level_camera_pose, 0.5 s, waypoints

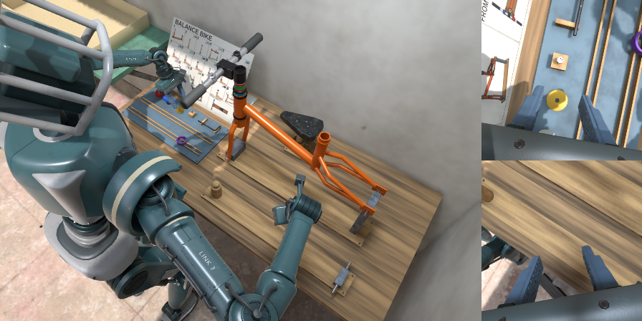R 140 907 436, -5 93 36, 99 0 14, 54. L -255 1038 1025, 28 93 -23, -61 -1 -79, 48. Base. Camera 1106, 0 82 57, 100 0 0
R535727359495593536599500514054 L436759506528593477439499421048 B500500500

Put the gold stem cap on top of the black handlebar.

L435763507528593477439499420048
